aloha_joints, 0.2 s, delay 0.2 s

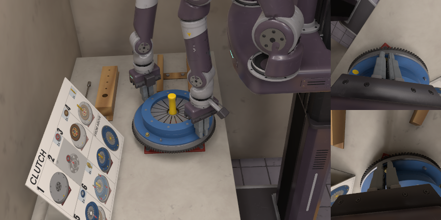R joints -18 49 38 80 0 13 -103, 418 -74 86, 0 0 -100, -86 -51 0, 10. L joints -24 16 84 87 -4 -7 -31, 240 108 85, 0 -1 -100, 86 51 -1, 9. Torso joints 868. Base. Camera 298 1097 1023, 4 -76 -65, -100 0 -6
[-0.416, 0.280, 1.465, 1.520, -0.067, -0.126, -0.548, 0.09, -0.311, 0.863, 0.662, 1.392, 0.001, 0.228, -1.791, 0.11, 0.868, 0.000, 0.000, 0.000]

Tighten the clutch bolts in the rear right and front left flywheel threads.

[-0.424, 0.304, 1.433, 1.545, -0.070, -0.142, -0.377, 0.25, -0.311, 0.865, 0.659, 1.388, -0.003, 0.233, -1.944, 0.27, 0.867, 0.000, 0.000, 0.000]
